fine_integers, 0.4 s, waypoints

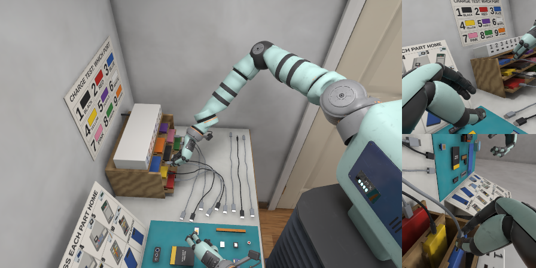R 495 -392 147, 73 -11 -67, 19 98 5, 2, tips 12 28 105, 14 48 106, 6 37 56. L 450 -99 143, 3 -72 -69, -78 42 -47, 26, tips 13 -20 104, 18 -58 105, 4 -58 105. Base. Camera 509 192 875, -14 -69 -71, -98 19 0
49497,-39241,14739,2515,22935,-380,240,1246,2769,10478,1383,4801,10556,561,3735,5619,44968,-9901,14284,11447,-23706,10256,2559,1294,-2017,10418,1760,-5847,10522,361,-5825,10470,0,0,0

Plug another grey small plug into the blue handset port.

50987,-38925,13739,2637,22996,-462,0,1360,3343,10336,1427,4315,10478,560,3717,5580,44997,-9835,14202,11449,-23702,10248,2612,1307,-1982,10424,1757,-5867,10526,359,-5749,10475,-10,65,1
